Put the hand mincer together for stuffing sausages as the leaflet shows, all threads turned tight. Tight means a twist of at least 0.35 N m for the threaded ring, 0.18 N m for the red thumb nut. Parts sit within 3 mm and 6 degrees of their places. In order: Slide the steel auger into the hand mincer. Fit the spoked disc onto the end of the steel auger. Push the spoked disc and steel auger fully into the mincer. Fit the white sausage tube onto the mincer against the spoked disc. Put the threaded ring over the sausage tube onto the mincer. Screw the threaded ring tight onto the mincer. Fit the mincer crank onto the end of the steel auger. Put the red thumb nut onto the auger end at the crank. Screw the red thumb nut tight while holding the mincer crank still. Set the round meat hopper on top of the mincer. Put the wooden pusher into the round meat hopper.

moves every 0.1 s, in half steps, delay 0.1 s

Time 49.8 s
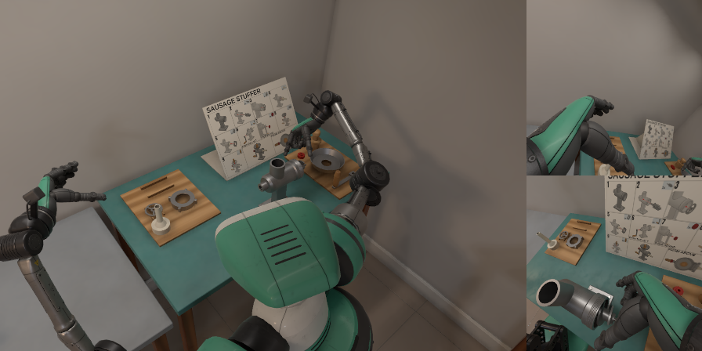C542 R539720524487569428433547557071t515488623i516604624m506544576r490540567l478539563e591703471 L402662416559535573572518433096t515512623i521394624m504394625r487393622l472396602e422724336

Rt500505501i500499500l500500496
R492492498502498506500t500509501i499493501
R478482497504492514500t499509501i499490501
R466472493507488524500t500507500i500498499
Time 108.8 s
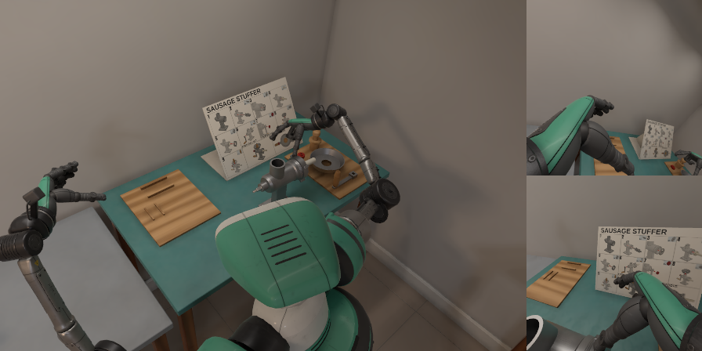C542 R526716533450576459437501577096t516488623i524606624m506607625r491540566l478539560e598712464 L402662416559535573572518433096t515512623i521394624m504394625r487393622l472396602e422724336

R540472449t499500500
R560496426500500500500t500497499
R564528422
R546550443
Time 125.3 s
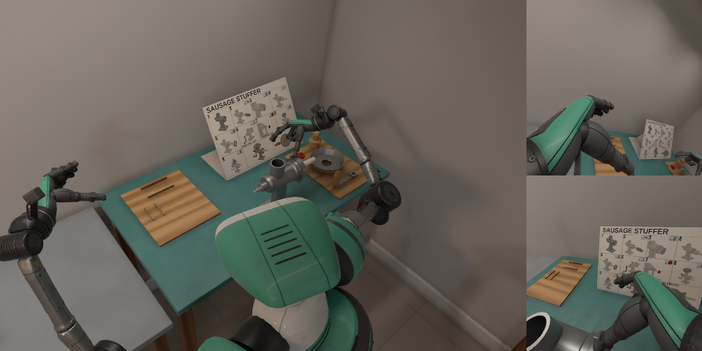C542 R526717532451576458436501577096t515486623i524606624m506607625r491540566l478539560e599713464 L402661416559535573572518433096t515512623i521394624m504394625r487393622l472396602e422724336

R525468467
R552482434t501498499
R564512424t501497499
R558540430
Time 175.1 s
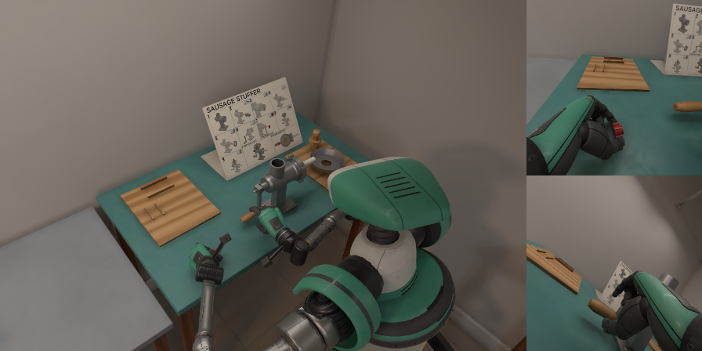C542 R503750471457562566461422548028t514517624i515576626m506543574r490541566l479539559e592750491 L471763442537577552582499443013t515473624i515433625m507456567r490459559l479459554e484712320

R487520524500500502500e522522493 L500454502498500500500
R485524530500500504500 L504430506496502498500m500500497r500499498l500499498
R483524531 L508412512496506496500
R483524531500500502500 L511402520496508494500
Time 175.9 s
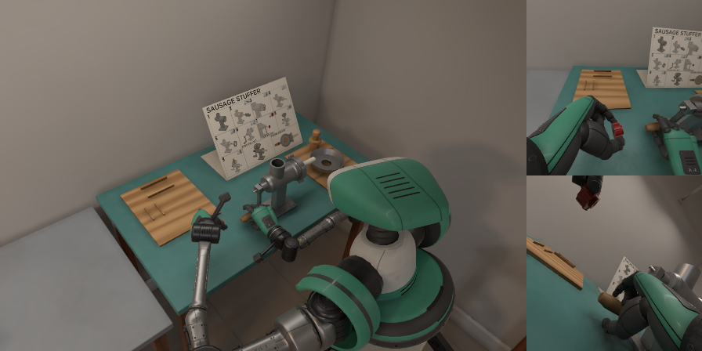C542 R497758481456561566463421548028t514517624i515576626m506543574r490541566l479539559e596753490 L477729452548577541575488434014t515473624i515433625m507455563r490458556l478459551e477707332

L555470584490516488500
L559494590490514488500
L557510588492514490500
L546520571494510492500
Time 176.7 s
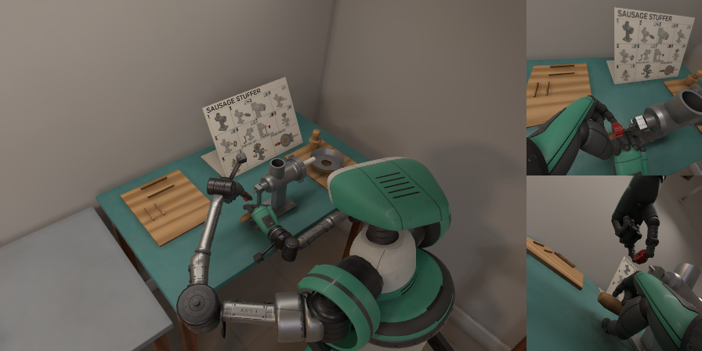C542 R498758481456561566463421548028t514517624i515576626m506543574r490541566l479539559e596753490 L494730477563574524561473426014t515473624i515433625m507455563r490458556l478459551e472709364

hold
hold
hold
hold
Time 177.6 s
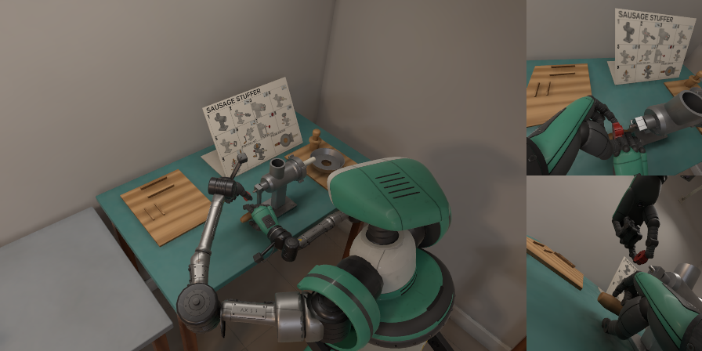C542 R498758481456561566463421548028t514517624i515576626m506543574r490541566l479539559e596753490 L495730478561575526564474427014t514473624i516433625m507455563r490457556l478459551e472707365

L519498517
L518498515500498502500
L516500511500498500500t504479493
L514500508
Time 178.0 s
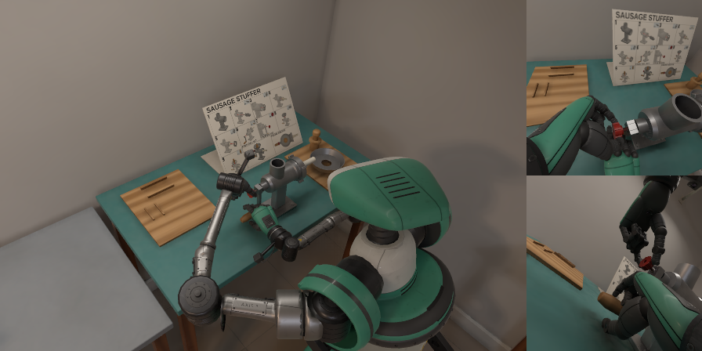C542 R498758481456561566463421548028t514517624i515576626m506543574r490541566l479539559e596753490 L499730482559576527565474429014t514473624i516433625m507455563r490457556l478459551e472707369

L508500506
L504500504
hold
hold
hold
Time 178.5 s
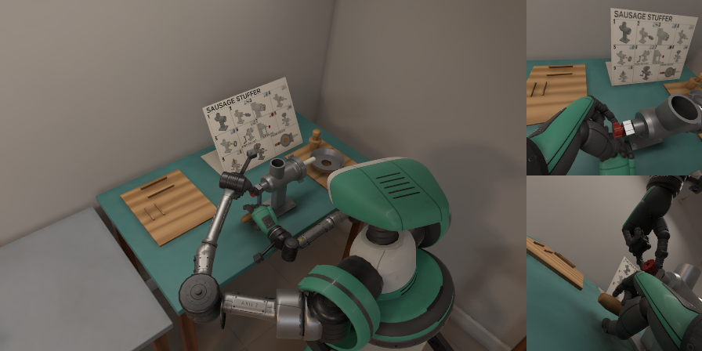C542 R498758481456561566463421548028t514517624i515576626m506543574r490541566l479539559e596753490 L500730482559576527566474429014t515473624i516433625m507455563r490457556l478459551e473707369

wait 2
Rt500505500i500494500 Lt502489497i501511497
Lt500499500i500501500
Ri500494500 Lt500501500i500499500
Rt500504500i500494500 Lt500501500i500498500
Rt500504500i500494500 Lt500502500i500498500
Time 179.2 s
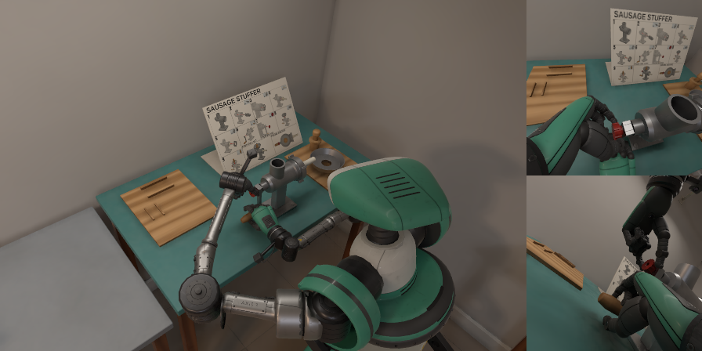C542 R498758481456561566463421548019t515522624i515569626m507543574r490541566l479539559e596753490 L500730482560576527565474429017t514475624i516431626m507455563r490457556l478459551e473707370

Rt500504500i500493500 Lt501502500i501498500
Rt500504500i500493500 Lt501509500i500492500m500501504r500502503l500501501
Rt501504500i501493500 Lt501509500m500501506r500501503l501502505
Rt500504500i501493500 Lt500507500i499494500m500500507r500502507l500501504
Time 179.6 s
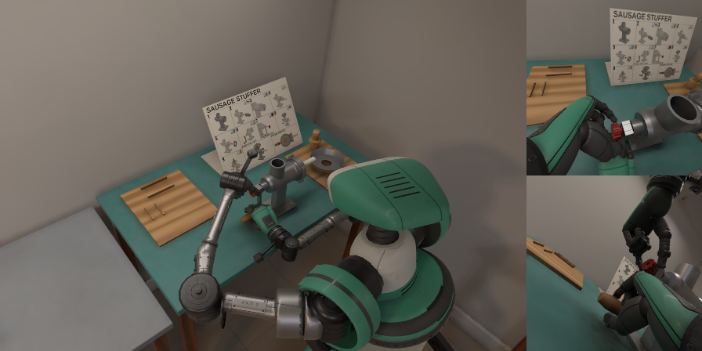C542 R498758481456561566463421548010t515527624i515561626m507543574r490541566l479539559e596753490 L500730483560576527565474429027t515482624i516424626m507456566r490458558l478460553e473707370

Rt500505500i501493500 Lm500500506
Rt500505500i501493500 Lm499500505r500500503l500500502
Rt500504499i501494498 Lm499500504r500500502
Rt502515495i503484493m500500498r500500498l500501498 Lr500500502l501500502
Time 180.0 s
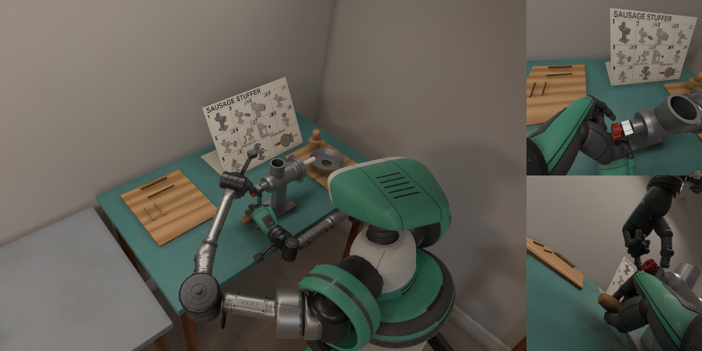C542 R498758481456561566463421548006t515529625i516556627m506543574r490541566l479539559e596753490 L500730483560576527565474429031t515485624i515422626m506456573r490459564l478460557e473707370

Rt503525490i505475487m500500497r500500497l501500497 Lm500500501
Rt503528489i504476488m500500497l501501497 Lr500500502l500500502
Ri504479489m500500497r500500497l501501498 L500498498
Ri504480490m500500497r500500497l501500498 L494498494504502498500l500500501
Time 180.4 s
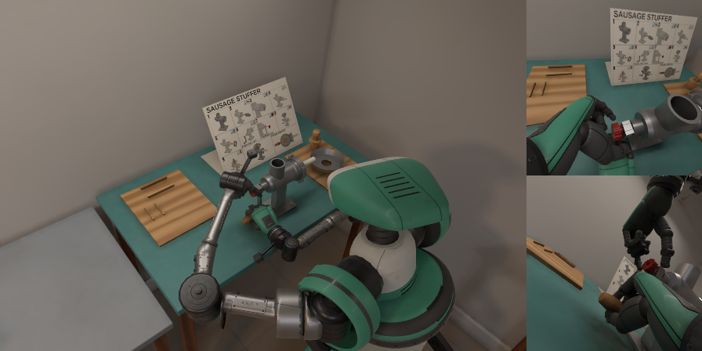C542 R498758481456561566463421548000t516533623i517550624m507544570r490541563l479540556e596753490 L500730482560576527565474429031t515485624i515422626m506456574r490459566l478460559e473707369

Rm500500497l500500498 L488500490510506492500
Rt503525490m500500497r500500497l500500498 L488504490513510484500l501501501
L494504496519512477500
Rm500500497r500501497l500501498 L498504500521514475500
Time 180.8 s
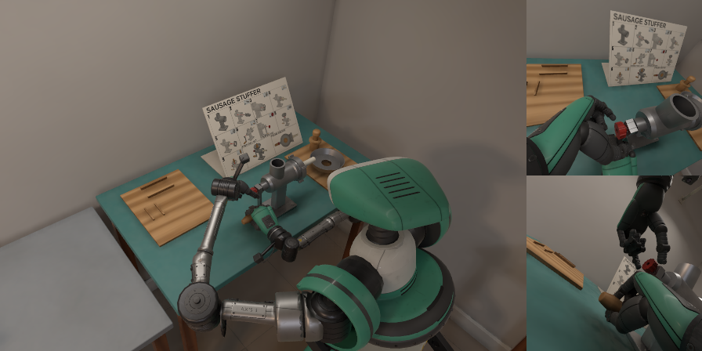C542 R497758481456561566463421548000t516533623i517550624m507544566r490541560l479540554e596753490 L498730481569566530558475422031t515485624i515422626m506456574r490459566l478461560e472712364

L500502502521514475500
L500504502521514475500
Rm500501498r500501498l500501499 L502504502523514475500
L502504502523514475500
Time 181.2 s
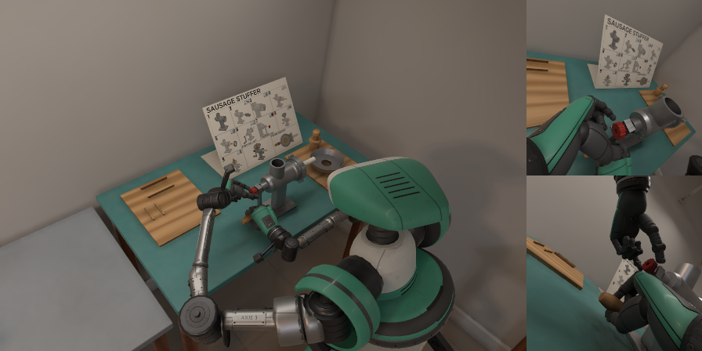C542 R497758481456561566463421548000t516533623i517550624m507544564r490542557l478541552e596753490 L499731482583547531544479413031t515485624i515422626m506456574r490459566l479461560e474721362

L500504502521514475500
L502506504521514475500
L502506504521514475500
L502504510521514477500
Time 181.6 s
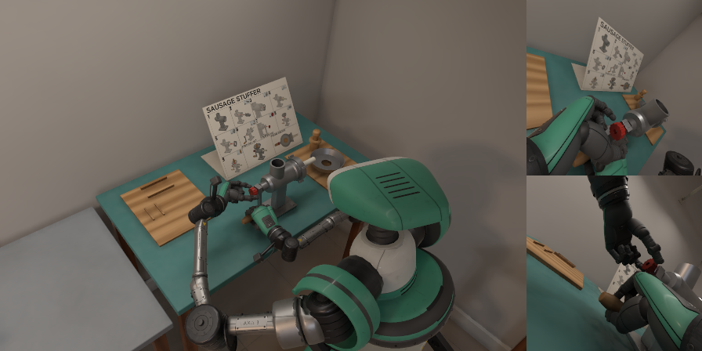C542 R497758481456561566463421548000t516533623i517550624m507545563r490542556l478542551e596753490 L499731482593526527531487406031t515485624i515422626m506456574r490459566l479461560e478732364

L505502520519512481500
L503512526512508488500
L495526524
L485528524502500498500
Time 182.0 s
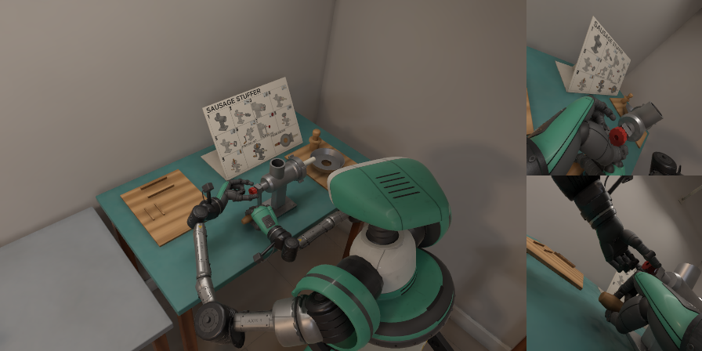C542 R498758481456561566463421548000t516533623i517550624m507545563r490542556l478542551e596753490 L499734487596514523524493403037t516490624i515422626m506456574r490459566l479461560e482738372

L475516531t499493500
L473494535t500490500e499480538
L479470529t503489500e493470532
Ri504481491r499501499 L490456512t506491500e492474516
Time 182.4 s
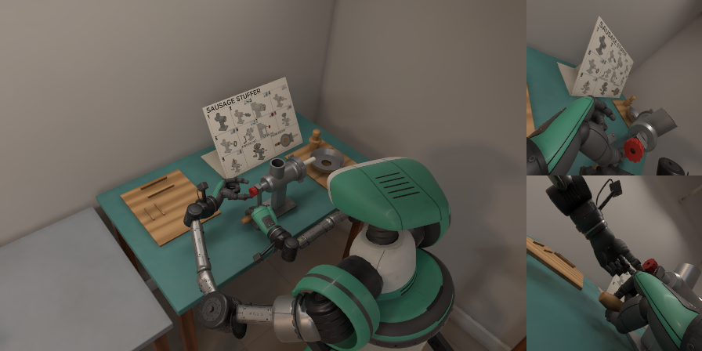C542 R497758481456561566463421548000t516534623i517549623m507545563r490542556l478542551e596753490 L494734493596513523524494403030t509484624i515422626m506456574r490459566l479461560e482736379

L508452494t508495500
L519462477t508499500
L527482467t506501500
L525506467t501504501
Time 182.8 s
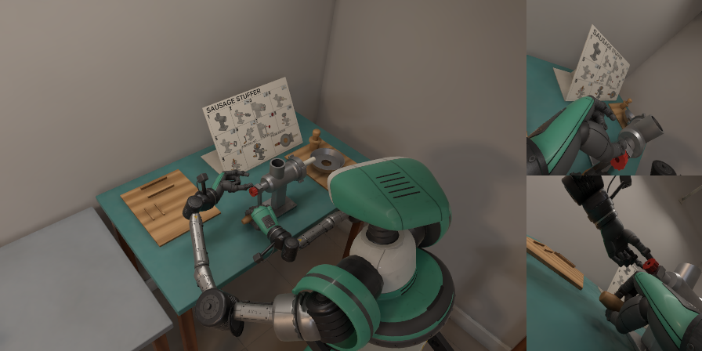C542 R497758481456561566463421548000t516534623i517549623m507545563r490543556l478542551e596753490 L497727490596514524525494403026t518479624i515422626m506456574r490459566l479461560e480734375

L521526475t498505501
L512538490t496505501
L498544504t494504500
L485536520t492501499
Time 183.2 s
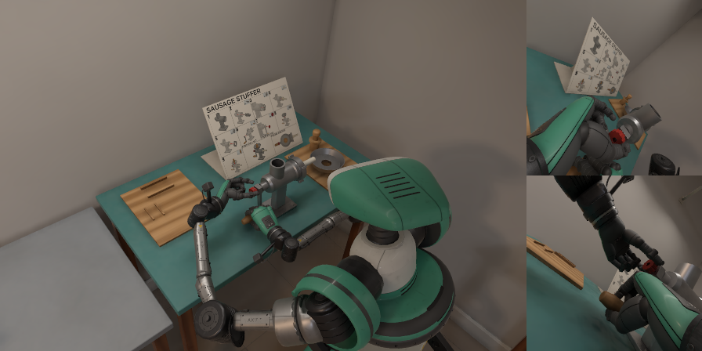C542 R497758481456561566463421548000t516534623i517549623m507545563r490543556l478542551e596753490 L500733487596514523524493403036t520490625i515422626m506456574r490459566l479461560e482738372

L473520533t492496499
L471494535t496492499
L479470529t501490500
Rt503524490 L492458512t504491500
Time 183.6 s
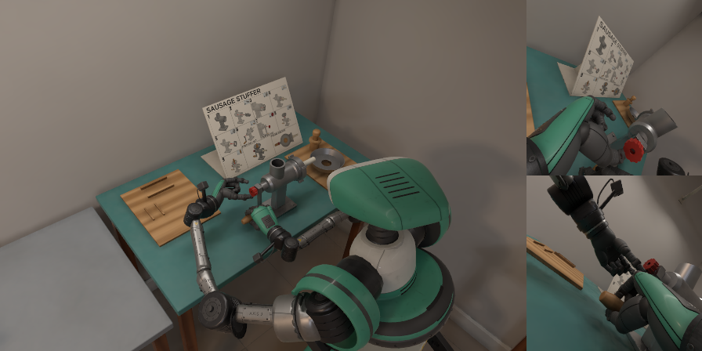C542 R497758481456561566463421548000t516534623i517549623m507545563r490543556l478542551e596753490 L494734493596514523524494403033t507487623i515422626m506456574r490459566l479461560e483736380

L508454494t508494500
L519462477498500500500t510499501
L529482467t507501501
L529506467t504504501
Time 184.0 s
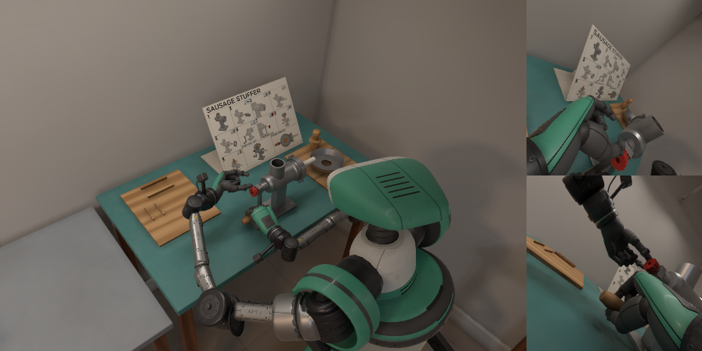C542 R497758481456561566463421548000t517535622i517549623m507545563r490543556l478542551e596753490 L497727490596514523525493403026t517479624i515422626m506456574r490459566l479461560e481735375

L521528473t501504501
L513530484t498505500
Lt495505500
Lt494503500
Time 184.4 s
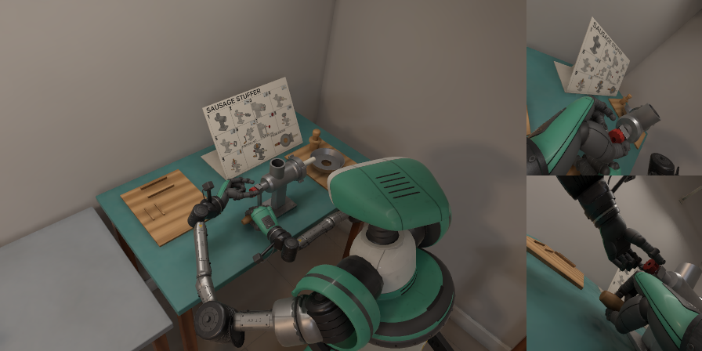C542 R497759481456561566463421548000t517535622i517549623m507545563r490543556l478542551e596753490 L500731486596514523525493403031t520485625i515422626m506456574r490459566l479461560e481737371

Lt495501500
Lt496499500
L498508504t496498500
L492526512
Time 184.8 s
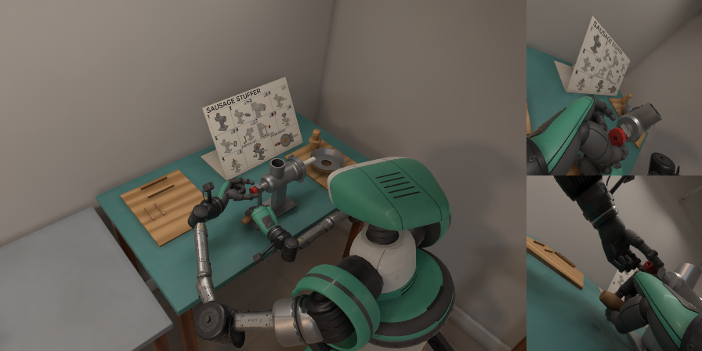C542 R497758481456561566463421548000t517535622i517549623m507545563r490543556l478542551e596753490 L500732486596514523524493403034t515488625i515422626m506456574r490459566l479461560e481738371

L485530520t497496499
L475516531t498493499
L473490533t500492499
L479468527t503492500
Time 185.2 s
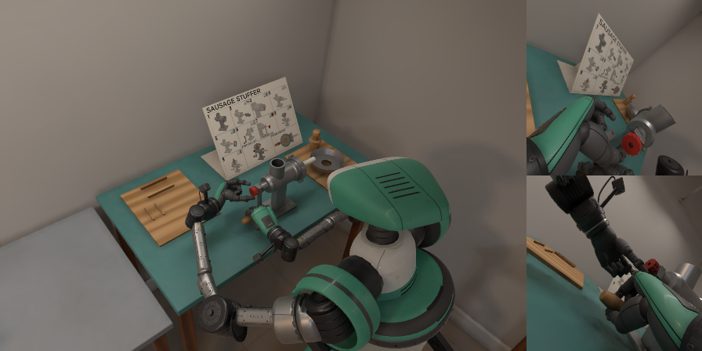C542 R497758481456561566463421548000t517536622i517549623m507545563r490543556l478542551e596753490 L495736492596514523524493403032t510486624i515422626m506456574r490459566l479461560e483738378

L494458512t504495500
L508454494t507498501e486480490
L521464479t508500501
L529482467t507502501
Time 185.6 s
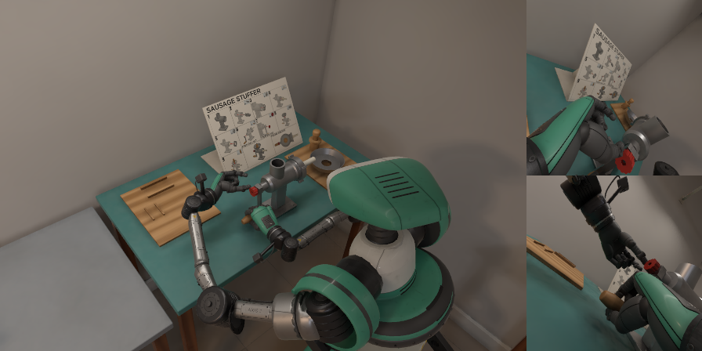C542 R497758481456561566463421548000t517535622i517549623m507545563r490543556l478542551e596753490 L495727492596514523524493403025t515478624i515422626m506456574r490459566l479461560e481734378

L529506467t503505500
L521524473t500506500
L512538488t498505500
L498544504t495505500
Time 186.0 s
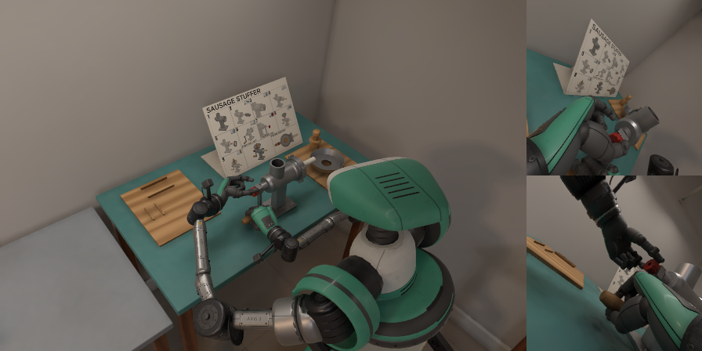C542 R497759481456561566463421548000t517535622i517549623m507545563r490543556l478542551e596753490 L500730487596514523525493403029t522483624i515422626m506456574r490459566l479461560e480736372

L485536520t493502500
L473518533t492496500
L469494535t494491500
L475470529t500488500
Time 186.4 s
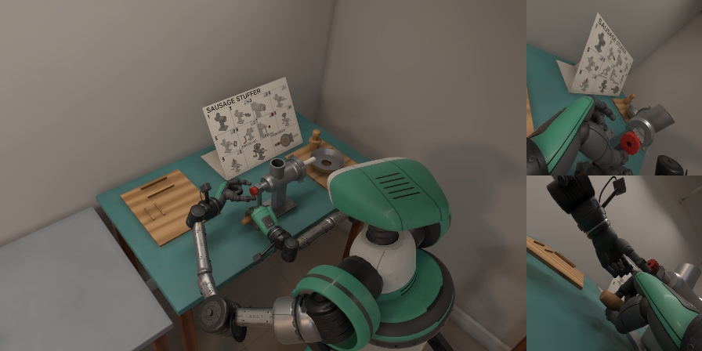C542 R497758481456561566463421548000t517536622i517549623m507545563r490543556l478542551e596753490 L496736492596514523524493403038t509492624i515422626m506456574r490459566l479461560e483738378

L490456512t504490500
L508452494t508493500
L521462479t510497501
L529482467t507501501
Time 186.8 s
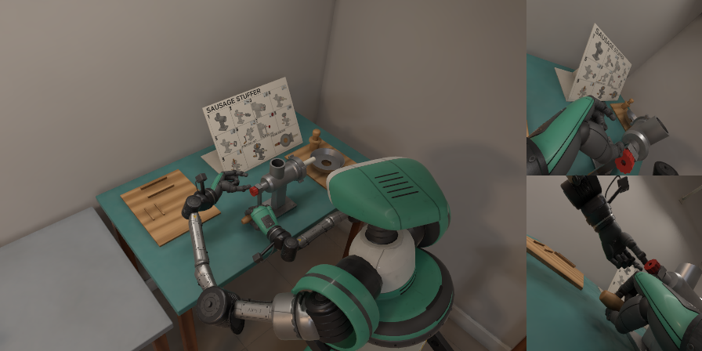C542 R497758481456561566463421548000t517535622i517549623m507545563r490543556l478542551e596753490 L496727492596514523524493403024t514478624i515422626m506456574r490459566l479461560e481734378

L529506467t504504501
L521528473t501505501
L515530480494498500500t499505500e497504472
L511518482482496499500t495505500
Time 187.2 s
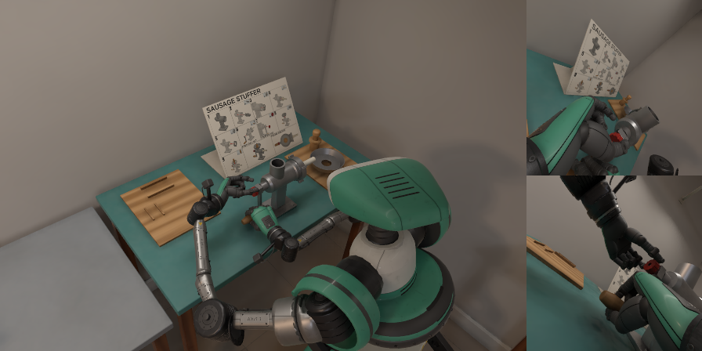C542 R497759481456561566463421548000t517535622i517549623m507545563r490543556l478542551e596753490 L500731486596514524525491404029t521483625i515422626m506456574r490459566l479461560e480737370

L508504486474494497500t494503500
L504498492470494495500t496501500
L500496496468492497500t498500500
L498496498466492497500
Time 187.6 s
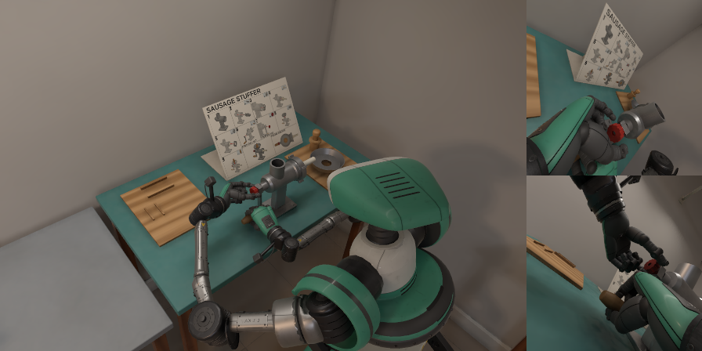C542 R497758481456561566463421548000t517536622i517549623m507545563r490543556l478542551e596753490 L501731484595516526530470409032t515486625i515422626m506456574r490459566l479461560e477730367

L500496498466492495500t500499500
Rt501523491i504483492 L498498496468492497500
L498498496468494497500
L500496498466494495500
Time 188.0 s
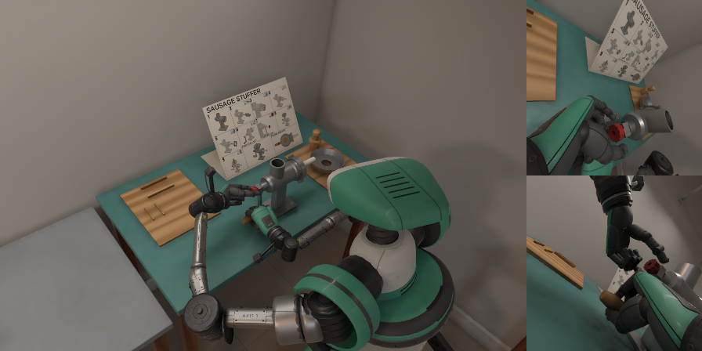C542 R497758481456561566463421548000t517536622i517549623m507545563r490543556l478542551e596753490 L500731483594519527533447422031t515485625i515422626m506456574r490459566l479461560e475722368

L500496498466492497500
L500496498468492497500
L500496498468494497500
L498496498468494497500
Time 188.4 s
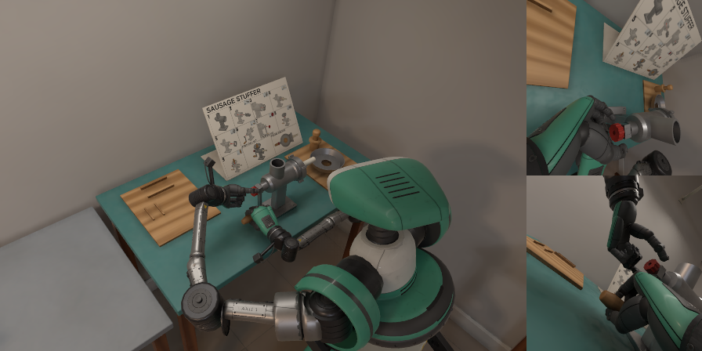C542 R497758481456561566463421548000t517536622i517549624m507545563r490543556l478542551e596753490 L500731483594523527535429439031t515485625i515422626m506456574r490459566l479461560e474716371

L500498498468492497500
L500498498466492495500
L500496498474494497500
L500496498
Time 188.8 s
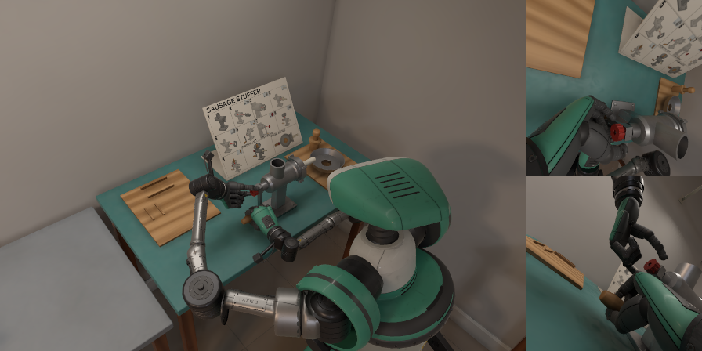C542 R497758481456561566463421548000t517536622i517549624m507545563r490543556l478542551e596753490 L499731483593526527535416459031t515485625i515422626m506456574r490459566l479461560e474711376

L502498498498500500500
hold
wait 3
L504498500
hold
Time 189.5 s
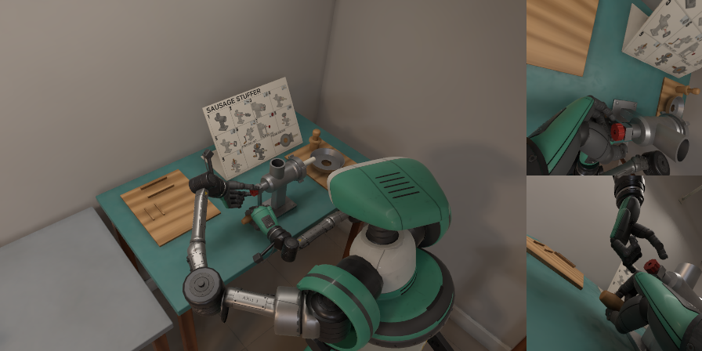C542 R497758481456561566463421548000t517536622i517549624m507545563r490543556l478542551e596753490 L499731483593526526535415460031t515485625i515422626m506456574r490459566l479461560e474710376

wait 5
Lt500495500i500505500
hold
Lt500495500i500505500
Lt500495500i500506500
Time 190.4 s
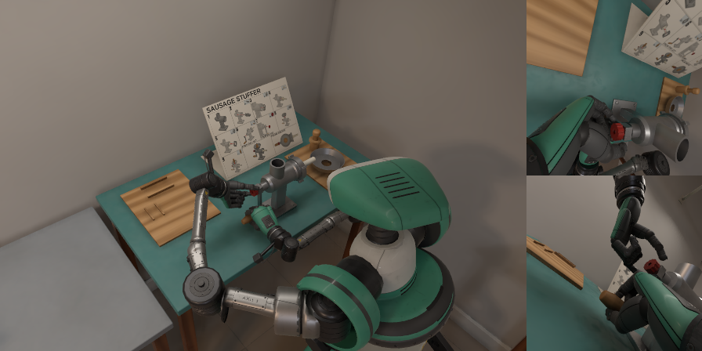C542 R497758481456561566463421548000t517535622i517549624m507545563r490543556l478542551e596753490 L499731483593526526535415460025t515481625i515426626m506456574r490459566l479461560e474710376

Lt500496500i500506500
Lt500495500i500506500
Lt500495500i500506500
Lt500495500i500506500
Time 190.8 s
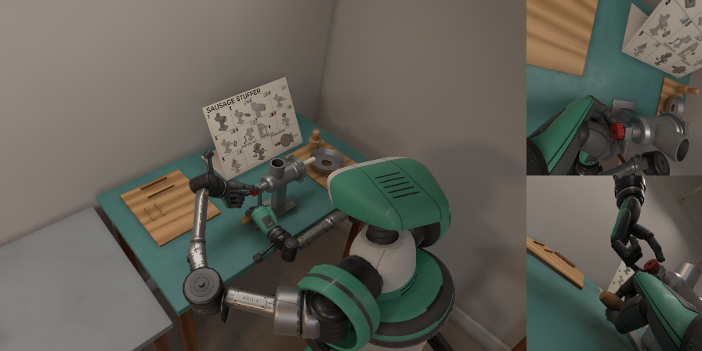C542 R497758481456561566463421548000t517535622i517549624m507545563r490543556l478542551e596753490 L499731483593526526535415460017t515476625i515432626m506456574r490459566l479461560e474710376

Lt500492498i500509498r500500499l500500499
Lt502477493i503523492m500500497r500500497l500499498
Lt504464485i506535483l501500497
Lt504462483i507537481m500500497r500500497l501499497
Lt504461483i507538481m500500497r500500497
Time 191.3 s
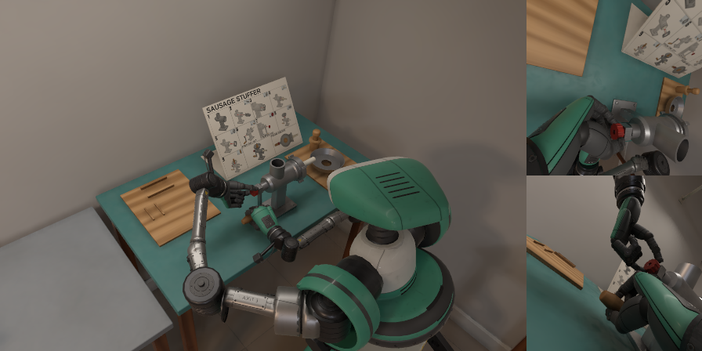C542 R497758481456561566463421548000t517535622i517549623m507545563r490543556l478542551e596753490 L499731483593526526535415460013t516473624i516435625m506456571r490459563l479460556e474710376

L502498498t503464485i506535483m500500497r500500497l501499498
Lt501472490i504528489m500500497r500500497l500500498
Lt500479494i503521493m500500497r500500497l500500498
Lt501475492i502524491m500500497l500500498
Lt502471489i499528488m500500497r500499497l500499498
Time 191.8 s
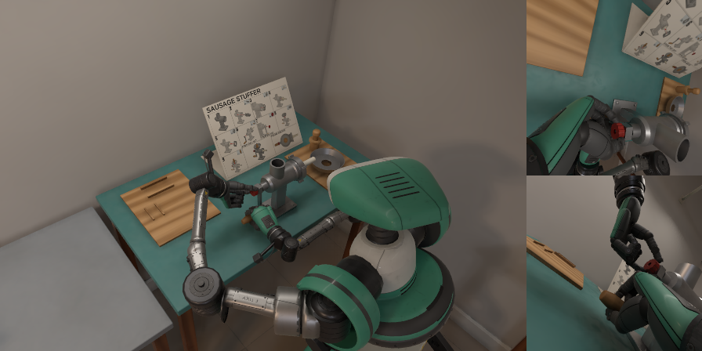C542 R497758481456561566463421548000t517535622i517549624m507545563r490543556l478542551e596753490 L499731483593526526535415461014t515474625i519434626m506456567r490460560l479460554e474710376

Rt500523490 L502496498504502504500t504468488i503531487m500500497l500499498
L502494498514502512500t504470489i499528488r500499498l500499498
L502494498525504519500t506466486i497531485m500499498r500499498
L502496492529504521500t506463484i507536483l500499499e493500464
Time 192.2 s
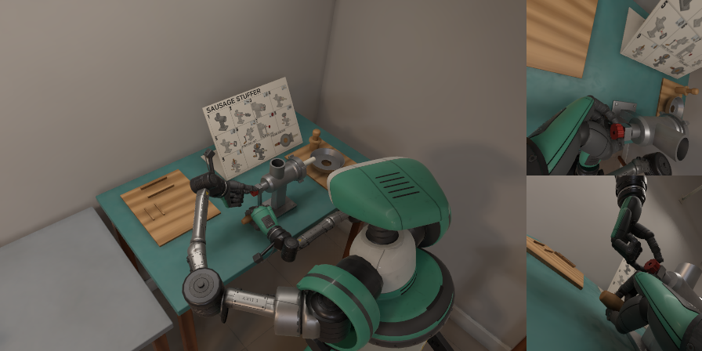C542 R497759481456561566463421548000t516536622i517549623m507545563r490543556l478542551e596753490 L499730483591530528540420454013t514473624i515435626m506456563r490459557l478459551e474711373

L502498492529502523500t506461483i508538481r500499499
L502498494529500523500t504462483
L502498494529500523500
L502498494529500523500
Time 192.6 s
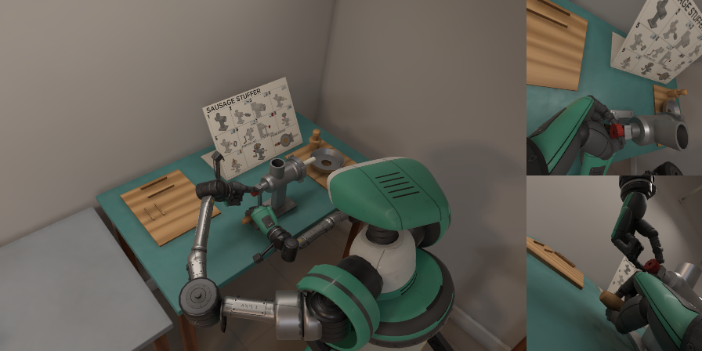C542 R497759481456561566463421548000t516536622i517549623m507545563r490543556l478542551e596753490 L499730483586538533551440439013t517473624i515434626m506455562r490458556l478458551e472711366

L502498494529500525500
L502500494529500525500
L502500494531500523500
L502500494531498523500
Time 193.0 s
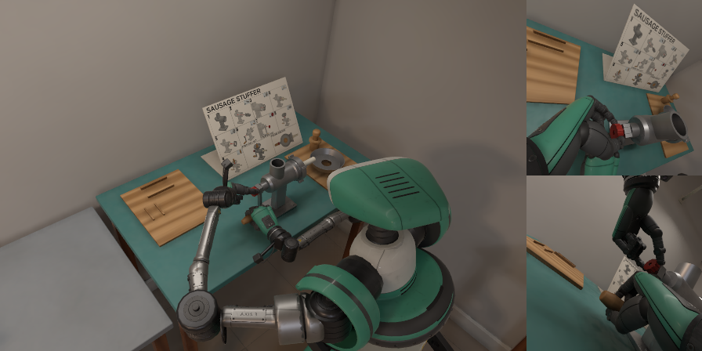C542 R497759481456561566463421548000t516536622i517549623m507545563r490543556l478542551e596753490 L500730483579545542559464428013t517472624i515434626m506455562r490458556l478458551e472713359

L502500494525498521500
L500500496514500512500
hold
hold
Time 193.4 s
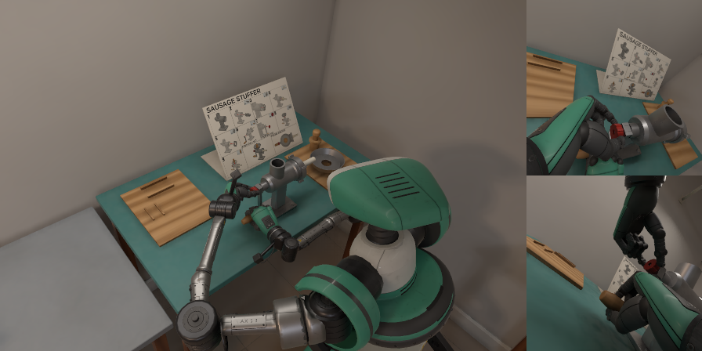C542 R497759481456561566463421548000t516536622i517549623m507545563r490543556l478542551e596753490 L500730482574547549562482424013t517472624i515434626m506455562r490458556l478458551e473715356

L500500496512498512500t502463483
L500500496525498521500
L500502494529500523500
L500502494529500523500
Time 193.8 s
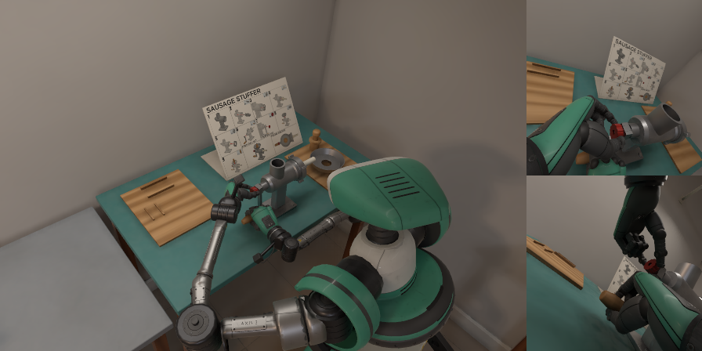C542 R497758481456561566463421548000t516536622i517549623m507545563r490543556l478542551e596753490 L500730482569548554563497422013t517472624i515434626m506455562r490458556l478458551e473716353

L500502496529498523500
L500500496529498523500
L500500496529500523500
L500502496531500523500
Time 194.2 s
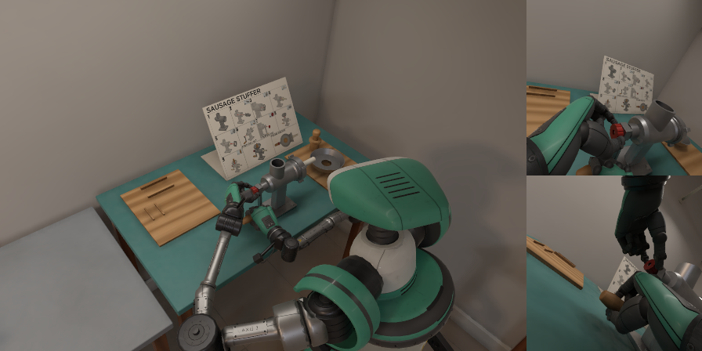C542 R497758481456561566463421548000t516536622i517549624m507545563r490543556l478542551e596753490 L500730482561547564561524424013t517472624i515434626m506455562r490458556l478458551e475721349

L500502496531500523500
L500502496531498523500
L500502496531498523500
L498502496527498523500
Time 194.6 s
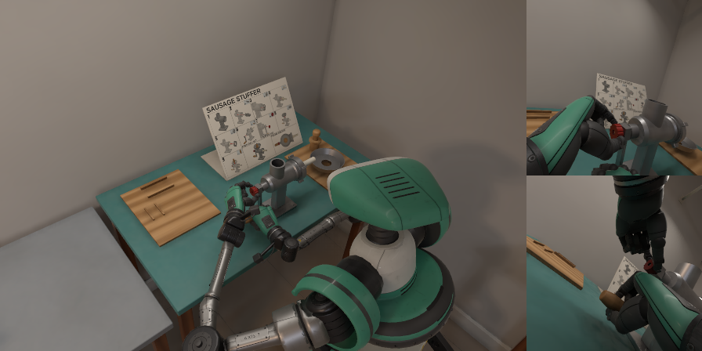C542 R497758481456561566463421548000t516536622i517549624m507545563r490543556l478542551e596753490 L500730482554541574554550432013t517472624i515434626m506455562r490458556l478458551e479733347

L496500498516498515500t501463484i508539480
hold
hold
L496500498512500508500
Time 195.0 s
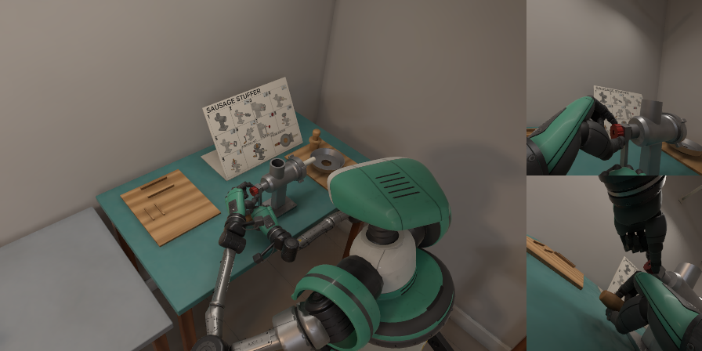C542 R497758481456561566463421548000t516536622i517549624m507545563r490543556l478542551e596753490 L501730482550539577549561438013t516473624i515435626m506455562r490458556l478458551e481737347

L496502496522500515500
L496502496527498521500
L496500498525498519500e518528501
L496500498516498511500
